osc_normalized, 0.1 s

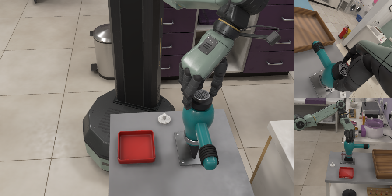R 565 434 221, 0 1 -100, 80 -60 0, 43, tips 19 14 149, 20 99 150, 8 52 89, -13 48 79. Base. Camera 1144 485 747, -69 -23 -68, -32 95 0

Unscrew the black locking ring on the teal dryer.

[-0.001, 0.000, 0.002, 0.006, 0.006, -0.111, 0.39, 0.000, 0.019, 0.000, 0.000, -0.019, 0.000, 0.000, 0.000, 0.000, 0.000, 0.000, 0.000, 0.000, 0.000, 0.000]
